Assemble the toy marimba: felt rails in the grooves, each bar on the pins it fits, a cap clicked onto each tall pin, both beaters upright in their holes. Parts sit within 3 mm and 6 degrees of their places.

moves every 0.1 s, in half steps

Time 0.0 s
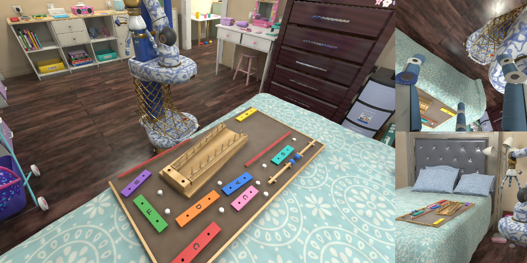C540 R431572503500600499558501581142t500418647i571541647m429541647e422499583

hold
Re509496500
Re522490500
hold
hold
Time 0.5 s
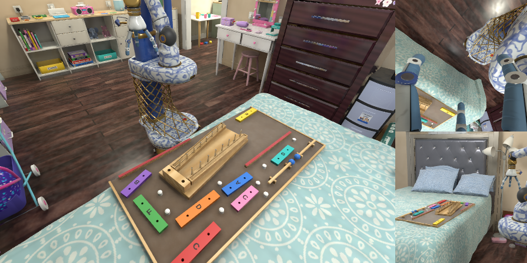C540 R431573503500600499558501581142t500418647i571541647m429541647e425498584

hold
hold
B504495498
B510488494
B517479489
B523472486
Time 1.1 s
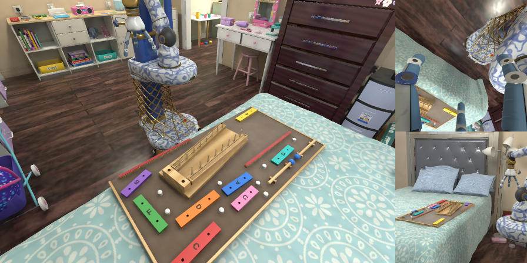C540 R431573499500600499559501581142t500418647i571541647m429541647e425498578

B529465482
B533459479
B537453477
B541449475
B543446473
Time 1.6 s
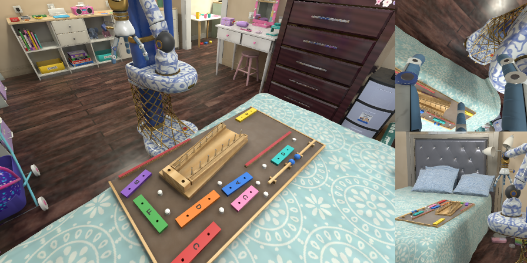C540 R425572470500600499566501575142t500418647i571541647m429541647e426498551

B543445473
B543445473
B542447474
B540450475
B537454477
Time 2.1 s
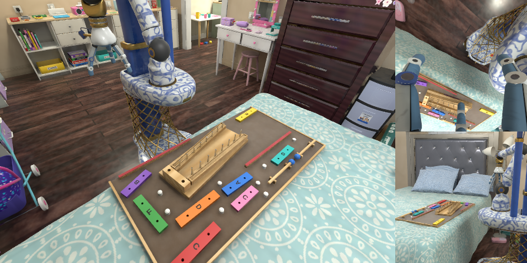C540 R415573436500600499573501569142t500418647i571541647m429541647e424498517

B532461480
B527467483
B521474487
B515482491
B508491496
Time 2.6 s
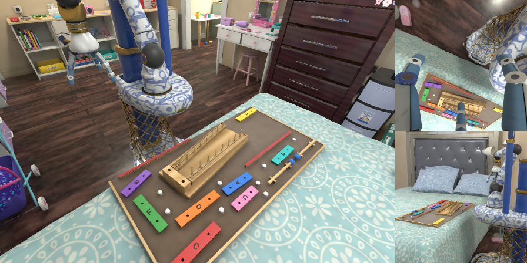C540 R408573418500600500576500565142t500418647i571541647m429541647e422498498

hold
hold
hold
hold
Rt500506500i495497500m505497500
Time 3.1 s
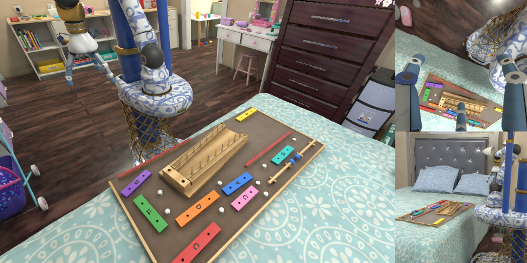C540 R408573417500600499576501564142t500418647i571541647m429541647e422498497

Rt500512500i490494500m510494500
Rt500511500i490494500m510494500
Rt500509499i491495499m509495499
Rt500506500i491495500m509495500
Rt500505500i490495500m510495500
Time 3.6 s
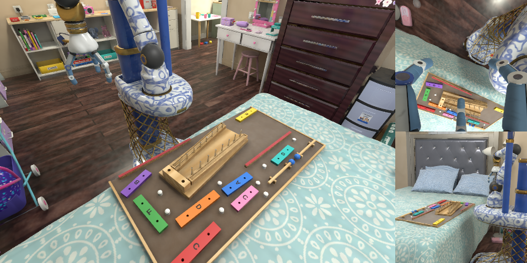C540 R408573417500600499576501564113t500434647i555532647m445532647e422498497

Rt500506500i490494500m510494500
Rt500507500i490494500m510494500
Rt500508500i490494500m510494500
Rt500508500i490494500m510494500
Rt500508500i490494500m510494500
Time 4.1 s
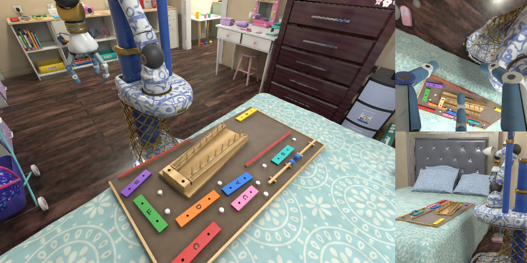C540 R408573417500600499576501564083t500445647i540523647m460523647e422498497

Rt500508500i490494500m510494500
Rt500509500i489494500m511494500
Rt500510500i489494500m511494500
Rt500512500i489494500m511494500
Rt500512500i495497500m505497500
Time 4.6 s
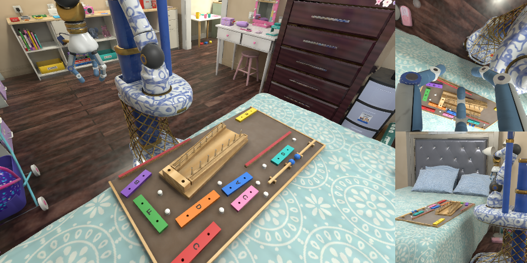C540 R408573417500600499576501564050t500460647i525515647m475515647e422498497

Rt500512500i495497500m505497500
Rt500512500
Rt500504499i493496498m507496498
Rt500511495i483490492m517490492
Rt500502499i498499499m502499499
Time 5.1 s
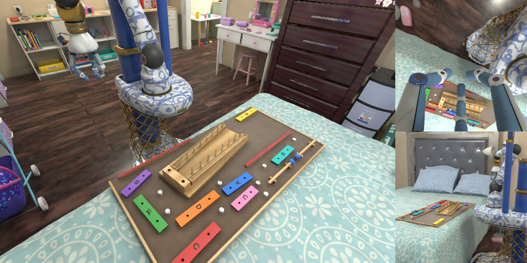C540 R408573417500600499576501564021t500475644i513508643m487508643e422498497

Rt500502501i505503502m495503502
hold
hold
hold
hold
R503494495500502502500
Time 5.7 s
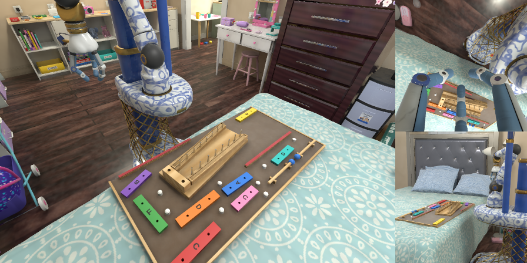C540 R408572417500600499577501564034t500475646i522513647m478513647e422498497

R508484483499508506500
R516470467498516510500
R528458449495524513500
R546448432490530516500
R568442417487536520500
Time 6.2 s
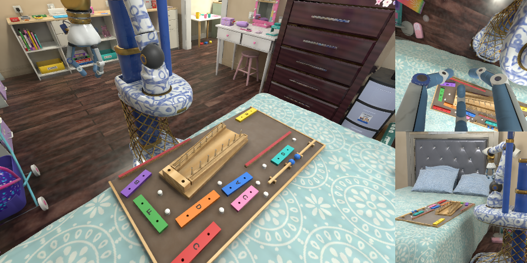C540 R413564407490599496586511551034t500475646i522513647m478513647e430494489

R595440405483540521500
R626444395480542518500
R657456394476542515500
R689478397475542511500
R718504408474542504500
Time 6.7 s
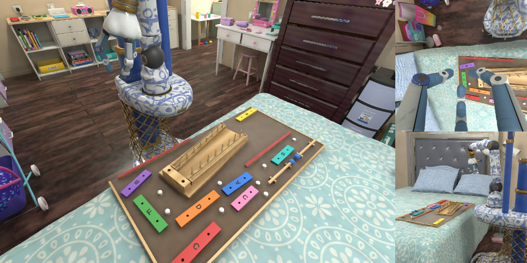C540 R449551380471595487595530512034t500475646i522513647m478513647e455491469

R742534425474540498500e621532419
R755562451477540493500e618546424
R755588478483540486500e616560430
R754606502486540480500e615572438
R747616523489540475500e606580448
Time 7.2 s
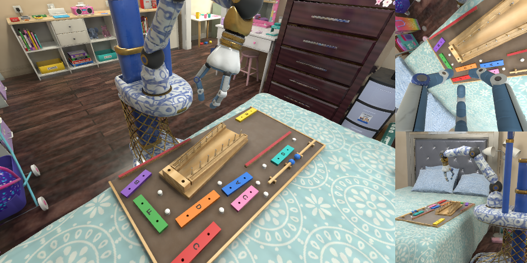C540 R521572370472594482592521468034t500475646i522513647m478513647e487505449

R731614540493542470500e596584458
R711612554499542469500e585588470
R686604565503540468500e575584476
R657596568509538471500e559578483
R630584568512536474500e548572488
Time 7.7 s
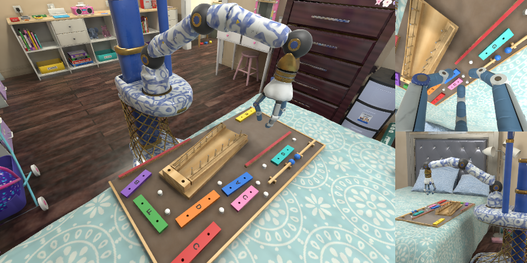C540 R570599386490599491577502436034t500475646i522513647m478513647e510529440

R603570560511532480500e539560492
R579554551510526484500e528548496
R555538539509520488500
R532522524506512491500
R514508511
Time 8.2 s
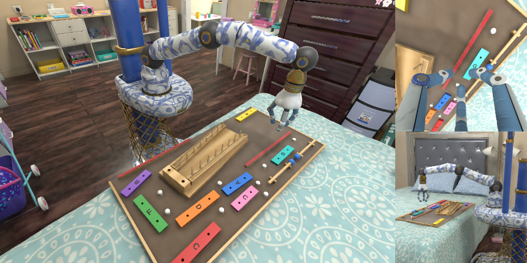C540 R586610396499600499564500423034t500475646i522513647m478513647e517542439

hold
hold
hold
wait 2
R498500498
hold
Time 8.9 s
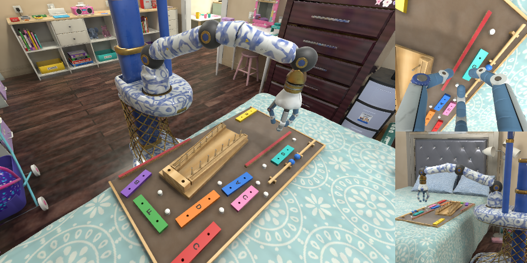C540 R586611396500600500564500423034t500475646i522513647m478513647e517541439

hold
hold
R500512500
R500530502
R500552502
R500568500
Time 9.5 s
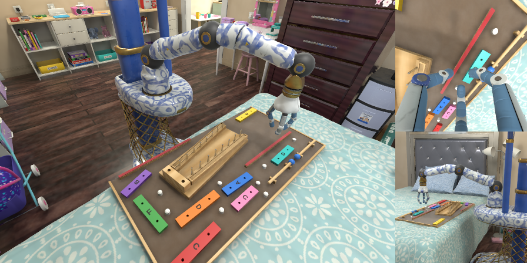C540 R586617396500600500564500423034t500475646i522513647m478513647e518542439

R500576500502502500500
R500574500
R500558500
R500540500
R498520500
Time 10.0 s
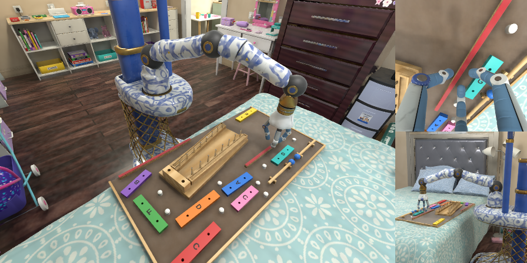C540 R586633396500600501563501422034t500475646i522513647m478513647e520549438

hold
R500498500
hold
hold
hold
R499510496498498498500
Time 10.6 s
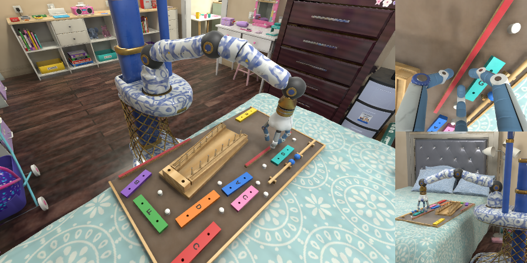C540 R586634396500600501563501422034t500475646i522513647m478513647e520550438

R498520491
R498526491
R499526496498500500500
R500516500
R500506500
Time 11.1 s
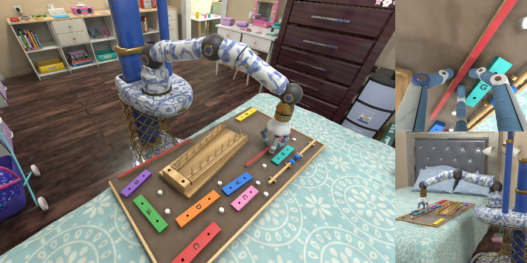C540 R586640395501600499564499423034t500475646i522513647m478513647e520552437

hold
hold
Rt500508500i493496500m507496500
Rt500509503
Rt500509502
Rt500511500
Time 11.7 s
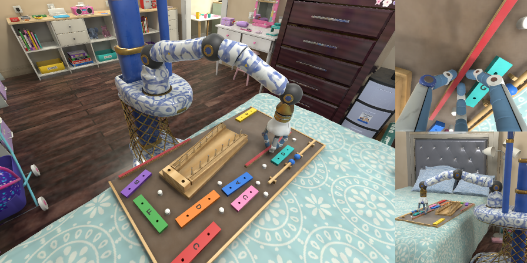C540 R586640395501600499564499423020t500483649i516509647m484509647e520552437

Rt500513497
Rt500518494i499498499m501498499
Rt500520492i499496499m501496499
Rt500522489i498492498m502492498
Rt500522487i498487497m502487497
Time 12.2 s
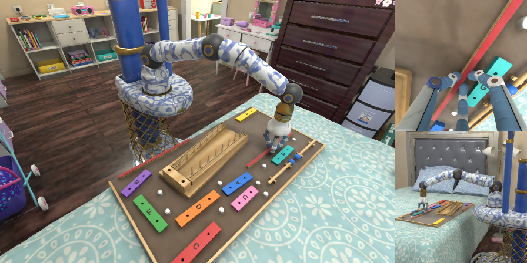C540 R586640395501600499564499423017t500491648i515514647m485514647e520552437

Rt500520486i497483495m503484495
Rt500517487i495482494m505482494
hold
R500496500
R498482500
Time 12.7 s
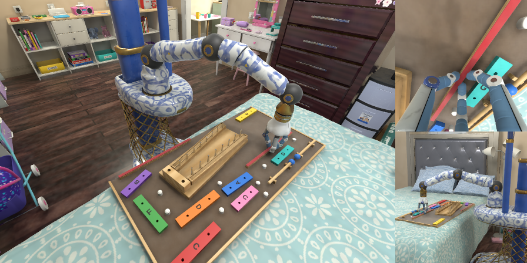C540 R586640395501600499564499423016t500489647i515511647m485511647e520552437

R492464498
R473442492500498500500
R451430483500496500500
R420438472502496500500
R399458467502496502500
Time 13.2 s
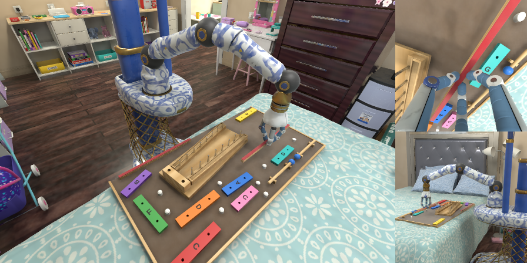C540 R576627391501600499565499424016t500488647i515511647m485511647e513537436

R386476462502494502500
R382488461502494502500
R380494461502494500500
R383498463502494500500
R393502466502494502500
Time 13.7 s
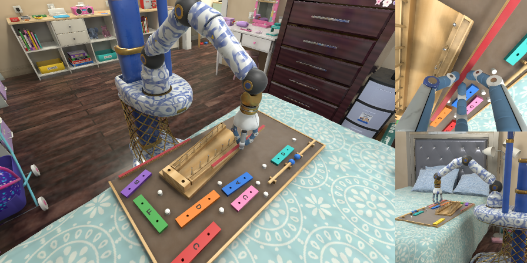C540 R545623381501600500569499428016t500488647i515511647m485511647e495521433

R409508469
R437516478
R464522488
R486516497
hold
